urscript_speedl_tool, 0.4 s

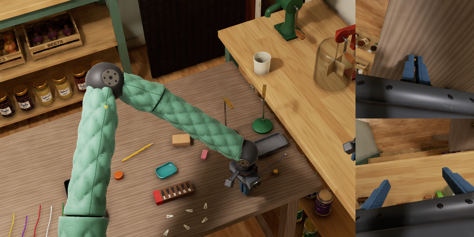R 419 1151 826, 0 100 0, -45 0 89, 110. L 97 1489 1017, 0 100 0, -57 0 82, 6. Camera 1513, -7 73 68, 100 9 0

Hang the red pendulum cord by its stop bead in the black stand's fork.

speedl(in_tool([0.000, 0.000, 0.000, 0.00, 0.00, 0.00]), a=5) # right
rq_move(0) # right
speedl(in_tool([-0.169, -0.001, -0.138, 0.01, 0.01, -0.24]), a=5) # left
rq_move(255) # left
